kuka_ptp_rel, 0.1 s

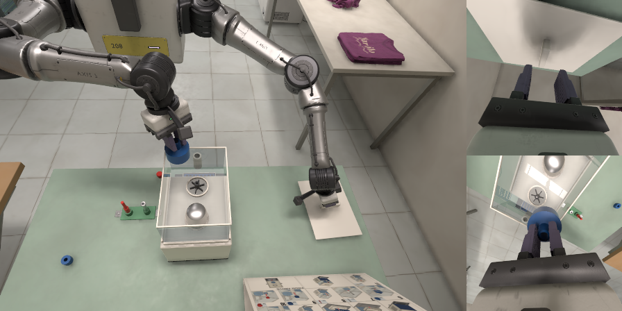R joints 103 -4 -93 78 96 -80 -139, 508 162 397, 15 14 -98, 66 -75 0, 19. L joints 79 56 -118 54 76 -60 105, 527 676 96, -4 47 -88, -100 -6 1, 42. Torso joints 322. Base. Camera 894 244 877, -58 10 -81, 6 99 8

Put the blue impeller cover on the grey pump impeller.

R: PTP_REL {A1 -1.34, A2 -2.15, A3 -0.35, A4 -2.98, A5 -0.76, A6 0.61, A7 -1.90}
R: GRIP(0.0)
